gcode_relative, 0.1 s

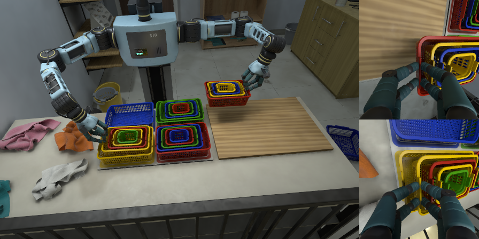R 545 -217 110, 1 37 -93, 2 93 37, 0, tips 19 -6 128, 19 8 131, -19 8 131, -19 -5 129. L 361 475 187, 0 -34 -94, 0 -94 34, 0, tips 19 7 130, 19 -6 130, -19 -7 130, -19 7 130. Base. Camera 1191 114 806, -72 2 -70, 7 100 -5

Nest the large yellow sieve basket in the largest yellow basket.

T1 G91 G1 X-0.3 Y0.5 Z-3.3 A-2.9 B0.1 C-0.1 S0.0
T1 M100 (index) 0.0 -1.0 -1.0
